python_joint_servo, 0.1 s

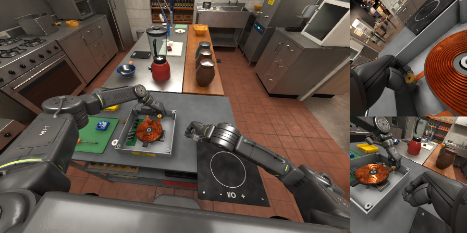R joints 33 40 -56 135 28 -74 74, 399 -23 152, -6 43 -90, 99 16 1, 0, tips 13 36 102, 20 42 105, 4 41 105, -8 35 51, -18 34 46. L joints 75 35 -99 66 123 -52 -74, 567 148 58, 0 1 -100, -7 100 1, 17, tips 12 -24 104, 20 -54 105, 4 -53 104, -8 -34 51, -17 -33 46. Torso joints 820. Base. Head 6 51. Camera 129 8 623, 62 6 -78, 10 -99 0
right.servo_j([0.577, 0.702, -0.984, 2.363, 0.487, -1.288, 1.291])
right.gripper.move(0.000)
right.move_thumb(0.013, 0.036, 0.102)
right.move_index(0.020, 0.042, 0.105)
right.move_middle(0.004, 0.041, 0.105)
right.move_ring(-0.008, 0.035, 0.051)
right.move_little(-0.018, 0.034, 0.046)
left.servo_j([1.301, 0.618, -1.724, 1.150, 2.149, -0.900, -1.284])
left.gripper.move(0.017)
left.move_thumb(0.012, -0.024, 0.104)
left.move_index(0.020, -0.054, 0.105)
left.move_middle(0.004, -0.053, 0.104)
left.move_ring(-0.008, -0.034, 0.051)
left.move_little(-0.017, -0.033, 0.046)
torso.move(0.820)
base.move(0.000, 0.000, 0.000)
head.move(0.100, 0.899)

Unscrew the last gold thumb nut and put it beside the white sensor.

right.servo_j([0.577, 0.701, -0.984, 2.360, 0.487, -1.286, 1.290])
right.move_thumb(0.014, 0.037, 0.102)
right.move_index(0.020, 0.040, 0.104)
right.move_middle(0.004, 0.040, 0.104)
left.servo_j([1.395, 0.705, -1.899, 1.386, 1.939, -0.547, -0.678])
left.gripper.move(0.002)
left.move_thumb(0.015, -0.043, 0.097)
left.move_index(0.018, -0.043, 0.102)
left.move_middle(0.004, -0.045, 0.101)
left.move_ring(-0.008, -0.034, 0.050)
left.move_little(-0.017, -0.033, 0.045)
